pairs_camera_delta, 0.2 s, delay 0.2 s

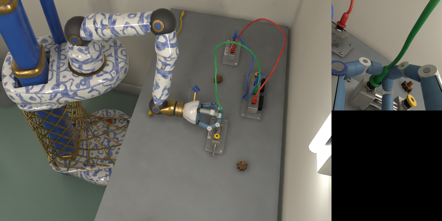R 215 24 1323, 97 17 -16, -24 70 -67, 5, tips 0 -15 133, 3 6 132, -8 6 132. Base. Camera 1174, 0 -58 -82

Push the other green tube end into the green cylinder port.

position x=+0 y=+0 z=-1 rotation rx=+0.0 ry=+0.1 rz=-0.1 grip=+21 thumb thumb_x=+0 thumb_y=+28 thumb_z=-24 index index_x=-27 index_y=-21 index_z=-40 middle middle_x=+27 middle_y=-18 middle_z=-35 | base forward=+0 left=+0 turn_left=+0.0
